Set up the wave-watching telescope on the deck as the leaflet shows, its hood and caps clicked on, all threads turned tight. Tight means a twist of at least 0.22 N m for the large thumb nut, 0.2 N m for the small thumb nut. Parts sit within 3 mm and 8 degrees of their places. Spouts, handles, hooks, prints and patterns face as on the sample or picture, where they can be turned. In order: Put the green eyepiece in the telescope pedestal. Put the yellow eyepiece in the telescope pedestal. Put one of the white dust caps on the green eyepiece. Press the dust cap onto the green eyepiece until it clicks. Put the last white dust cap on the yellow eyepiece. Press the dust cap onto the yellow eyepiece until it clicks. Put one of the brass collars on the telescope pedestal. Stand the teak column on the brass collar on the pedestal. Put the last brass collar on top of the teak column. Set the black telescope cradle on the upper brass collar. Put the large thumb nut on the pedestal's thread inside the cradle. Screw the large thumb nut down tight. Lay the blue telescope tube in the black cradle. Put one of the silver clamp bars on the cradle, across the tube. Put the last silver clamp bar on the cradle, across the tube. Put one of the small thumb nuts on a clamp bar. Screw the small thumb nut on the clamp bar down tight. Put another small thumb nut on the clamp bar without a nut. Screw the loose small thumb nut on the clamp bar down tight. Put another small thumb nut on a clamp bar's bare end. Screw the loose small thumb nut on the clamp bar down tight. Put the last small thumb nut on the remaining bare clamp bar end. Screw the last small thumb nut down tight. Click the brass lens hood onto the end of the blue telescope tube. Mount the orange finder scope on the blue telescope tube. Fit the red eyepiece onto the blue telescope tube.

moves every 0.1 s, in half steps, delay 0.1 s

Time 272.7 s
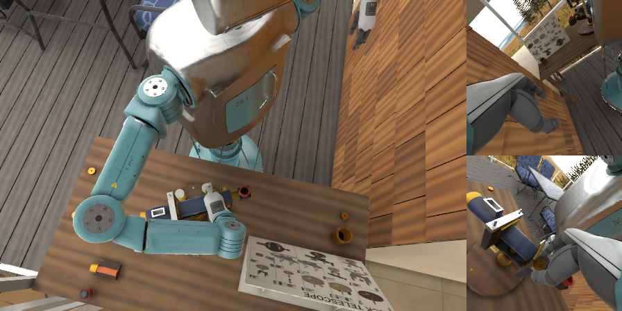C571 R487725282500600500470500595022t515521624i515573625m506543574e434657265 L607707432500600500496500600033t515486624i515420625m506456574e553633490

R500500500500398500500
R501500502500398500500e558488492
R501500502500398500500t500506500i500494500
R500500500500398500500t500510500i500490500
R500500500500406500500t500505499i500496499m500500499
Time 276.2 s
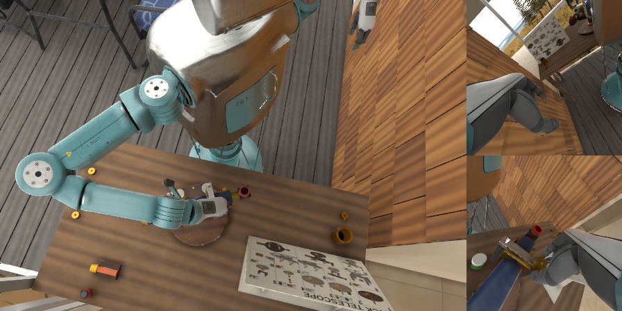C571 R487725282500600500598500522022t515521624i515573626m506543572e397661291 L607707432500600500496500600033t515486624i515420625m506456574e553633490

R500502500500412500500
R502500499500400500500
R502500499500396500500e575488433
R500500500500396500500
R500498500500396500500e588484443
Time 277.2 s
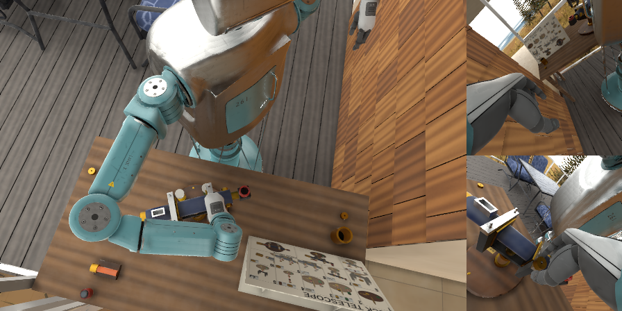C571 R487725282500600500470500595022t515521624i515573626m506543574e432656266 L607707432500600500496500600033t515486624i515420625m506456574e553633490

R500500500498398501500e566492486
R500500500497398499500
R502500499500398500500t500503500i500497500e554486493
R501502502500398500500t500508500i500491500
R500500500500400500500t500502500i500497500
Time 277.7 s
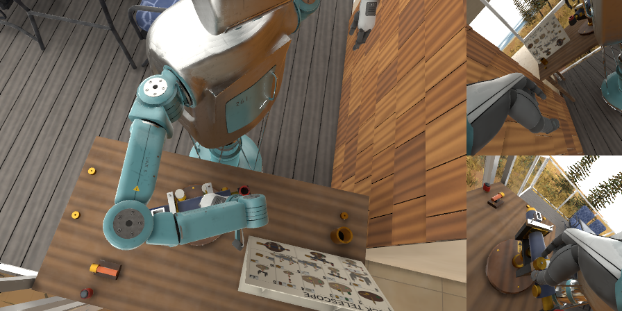C571 R487725282500600500409500542022t515521624i515573626m506543574e448655263 L607707432500600500496500600033t515486624i515420625m506456574e553633490

R500500500500414500500t500507499i501492499m500500499
R500500500500438500500t500503500i500495500m500501500e518478501
R500500500500486500500i500495500e512472501
R500500500500536500500t500502500i500497499
R500500500500580500500t500509498i501491497m500500498
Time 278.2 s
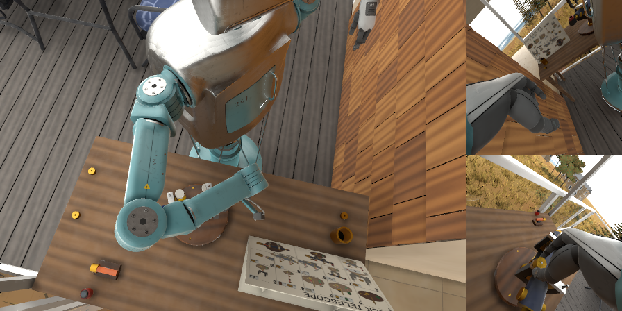C571 R487725282500600500403500474013t515527624i515566626m506544574e454651263 L607707432500600500496500600033t515486624i515420625m506456574e553633490

R500500500500604500500t501515496i502485495m500500497e470508501
R500500500500614500500t502515495i502485495m500500497
R501500502500614500500t502517495i502483495m500500497
R501500502502614499500m500500497
R500500500502614499500i503483495m500500497
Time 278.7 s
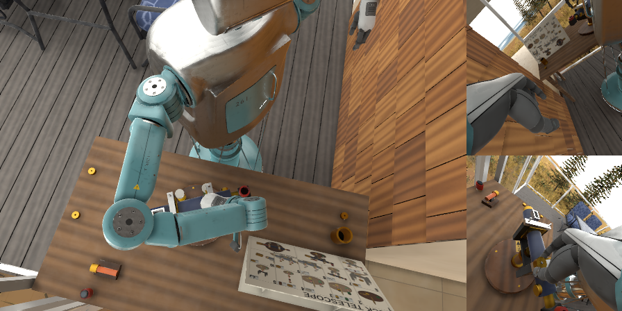C571 R487725282500600500418500557011t515529624i515564625m506544571e446653263 L607707432500600500496500600033t515486624i515420625m506456574e553633490

R500500500500614500500m500500497
R500500500500614500500
R500500500500614500500m500500497e407508537
R500500500500614500500
R502500499500614500500m500500497
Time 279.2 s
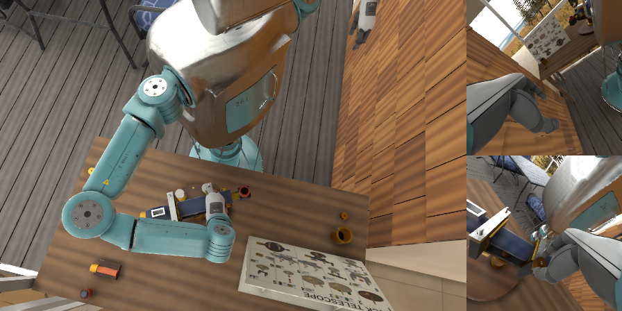C571 R487725282500600500506500600011t514529624i516564625m506544566e424657269 L607707432500600500496500600033t515486624i515420625m506456574e553633490

R500500500500614500500
R500500500500614500500
R500500500500610500500t502512497i501488496m500501499
R500498500500592500500t501504499i500496499m500501500
R500498500500570500500t500499500i500501500m500500501
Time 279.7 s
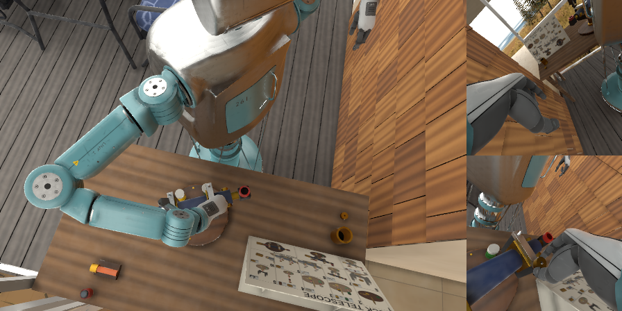C571 R487725282500600500587500549011t514529624i516564625m506544563e401661286 L607707432500600500496500600033t515486624i515420625m506456574e553634490

R502498499500540500500t500499500
Rt500498500i500501500
R500500500t500498500i500502500
R500502500502500499500t500495500i500506500m500499501
Rt501494500i500506500m500499505
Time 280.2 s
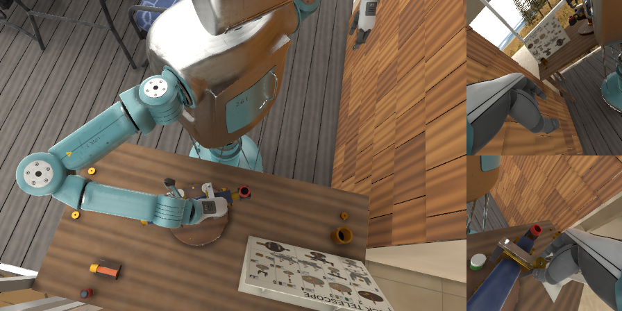C571 R488725282500600500598500518015t514526624i516567626m506544564e396662291 L607707432500600500496500600033t515486624i515420625m506456574e553633490

R500500500500500500500t501496500m500499507
Rm500500506
Rm500500505
R498500501500492500500
R498500501500478500500i499500500
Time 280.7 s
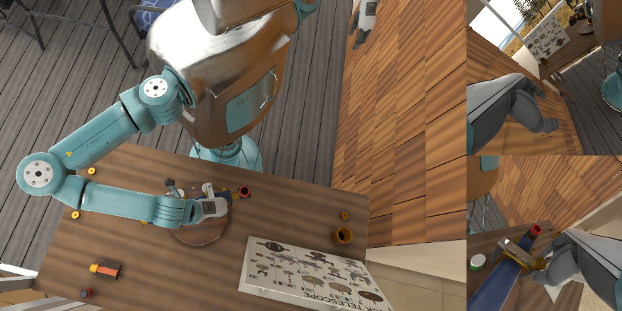C571 R488725282500600500598500517022t515521624i516573626m506543572e396662291 L607707432500600500496500600033t515486624i515420625m506456574e553633490

R500502500500452500500
R502502499500424500500
R502500499500404500500
R502498499500398500500e572486430
R500500500500396500500
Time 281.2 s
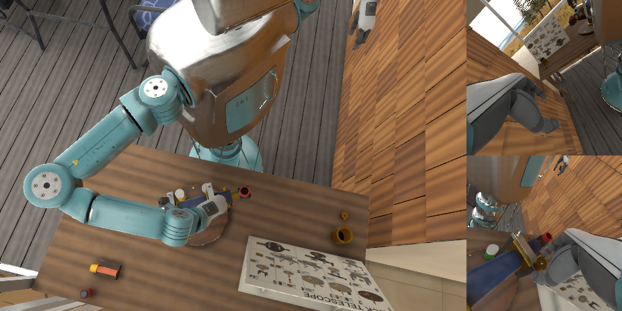C571 R487725282500600500578500562023t515521624i515573626m506543573e404661283 L607707432500600500496500600033t515486624i515420625m506456574e553633490

R500500500500396500500e587478439
R500500500500396500500
R501500497500398500500
R500502500500398500500
R500500500499398498500e584486471
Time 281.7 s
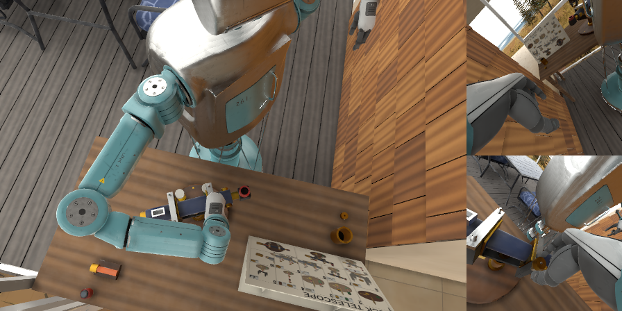C571 R487725282500600500506500600023t515521624i515573626m506543573e426657268 L607707432500600500496500600033t515486624i515420625m506456574e553633490

R500500500497396499500
R500500500498396501500
R501500502500398500500e565492488
R500500500500398500500
R500500500500398500500t500505500i500494500
